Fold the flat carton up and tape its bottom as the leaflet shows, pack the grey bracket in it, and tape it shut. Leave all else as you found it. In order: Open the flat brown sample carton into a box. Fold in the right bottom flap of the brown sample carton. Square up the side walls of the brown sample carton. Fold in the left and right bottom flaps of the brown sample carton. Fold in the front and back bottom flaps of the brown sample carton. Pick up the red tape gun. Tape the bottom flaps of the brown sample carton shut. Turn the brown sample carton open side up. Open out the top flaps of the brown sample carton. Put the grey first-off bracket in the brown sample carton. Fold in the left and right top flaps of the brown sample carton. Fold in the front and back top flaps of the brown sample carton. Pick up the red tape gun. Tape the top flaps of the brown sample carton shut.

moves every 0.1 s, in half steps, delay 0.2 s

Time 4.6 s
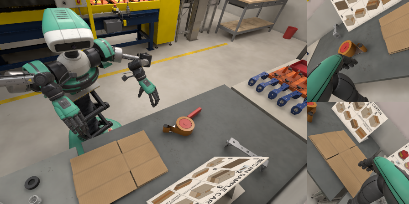C545 R426650362500600501579500438096t515488623i521606624m504606625r487607622l472604602e321606365 L502669423500600499422501562096t515512623i521394624m504394625r488393622l472396602e496656516

hold
R498496501 L500496500
R498486501e498484504 L498486501e496496498
R498474501e496466509 L498474501e491490496
R498464501499500498500e495450512 L498462501499500498500e486478497
R497458502e495440515 L498458504e486468499
R498448501e495436515 L498448501e485462498
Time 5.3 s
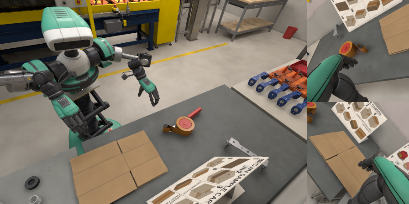C545 R426647362500600501579500438096t515488623i521606624m504606625r487607622l472604602e321603366 L502666423500600499422501562096t515512623i521394624m504394625r488393622l472396602e495655515

R498442501e498434515 L498442501e487458494
R500448500e498438513 L500448500e486460497
R500452500e498440513 L500452500e487460498
R500458500e499444510 L500460500e487460501
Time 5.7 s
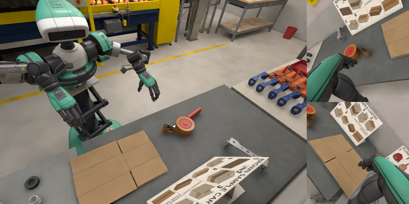C545 R425636362501600500579500438096t515488623i521606624m504606625r487607622l472604602e320591369 L502656423501600499422501562096t515512623i521394624m504394625r488393622l472396602e492647514

R500458500e499446510 L500458500e488460503
R500460500e500448507 L500460500e488460503
R500458500e500446507 L500456500e488460500
R500454500e500446507 L500456500e488460500
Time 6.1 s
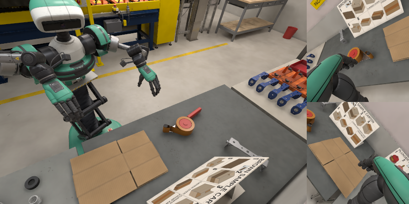C545 R425626362501600500579500438096t515488623i521606624m504606625r487607622l472604602e320576372 L502646423501600499422501562096t515512623i521394624m504394625r488393622l472396602e489637514

R500456500e500446507 L499458498e488458500
R500456500e500446507 L500458500e489458502
R500456500e501446509 L500456500e490458499
R500458500e501448506 L500456500e490460499
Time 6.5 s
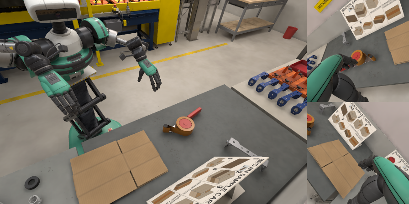C545 R425618362501600500579500438096t515488623i521606624m504606625r487607622l472604602e320568373 L502638423501600499422501562096t515512623i521394624m504394625r488393622l472396602e487631514

R502456499e501448506 L500456500e490460499
R502454499e501448506 L500456500e490460499
R500456500e500450504 L500458500e492460498
R500456500e500452504 L500458500e492460498
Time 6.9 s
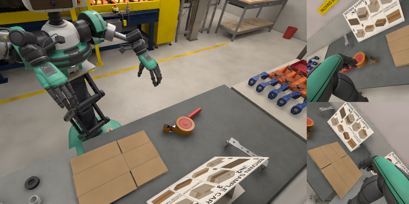C545 R425609362501600500579500438096t515488623i521606624m504606625r487607622l472604602e320557375 L502629423501600499422501562096t515512623i521394624m504394625r488393622l472396602e485622514

R500460500e502452503 L502460499e492462498
R500460500e502452503 L502460499e492464498
R500460500e501452502 L500460500e491464496
R502460499e503452501 L500460500e491464496
